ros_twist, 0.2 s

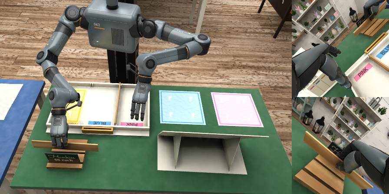R 742 -23 891, 29 8 -95, 91 29 30, 2, tips 17 36 123, 24 54 125, 6 53 124, -13 51 121. L 518 261 974, -1 0 -100, -100 0 1, 96, tips 17 13 122, 29 -106 123, 6 -107 125, -18 -107 121. Base. Camera 1202 413 1825, -66 -11 -74, -21 98 4

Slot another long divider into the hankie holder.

right_twist: {linear: {x: -0.089, y: -0.010, z: 0.071}, angular: {x: -0.09, y: 0.05, z: 0.48}}
right_gripper: {position: 0.000}
right_thumb: {thumb_x: 0.000, thumb_y: 0.000, thumb_z: 0.000}
right_index: {index_x: 0.000, index_y: 0.000, index_z: 0.000}
right_middle: {middle_x: 0.000, middle_y: 0.000, middle_z: 0.000}
right_ring: {ring_x: 0.000, ring_y: 0.000, ring_z: 0.000}
left_twist: {linear: {x: 0.000, y: 0.000, z: 0.000}, angular: {x: 0.00, y: 0.00, z: 0.00}}
left_gripper: {position: 0.096}
left_thumb: {thumb_x: 0.000, thumb_y: 0.000, thumb_z: 0.000}
left_index: {index_x: 0.000, index_y: 0.000, index_z: 0.000}
left_middle: {middle_x: 0.000, middle_y: 0.000, middle_z: 0.000}
left_ring: {ring_x: 0.000, ring_y: 0.000, ring_z: 0.000}
cmd_vel: {linear: {x: 0.000, y: 0.000}, angular: {z: 0.00}}
